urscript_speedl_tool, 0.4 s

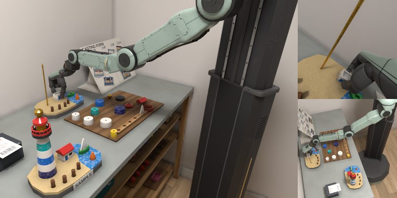R -455 574 1209, -3 100 1, -89 -3 45, 13, tips 20 35 148, 20 80 150, 8 54 76, -13 51 68. Base. Camera 634, 3 43 90, 100 -6 0

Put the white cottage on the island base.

speedl(in_tool([0.000, 0.000, 0.004, 0.00, 0.00, 0.00]), a=5)
rq_move(220)
set_thumb([-0.006, -0.056, 0.015])
set_index([-0.006, 0.056, 0.016])
set_middle([0.000, 0.000, 0.000])
set_ring([0.000, 0.000, 0.000])
set_base([0.000, 0.000, 0.000])
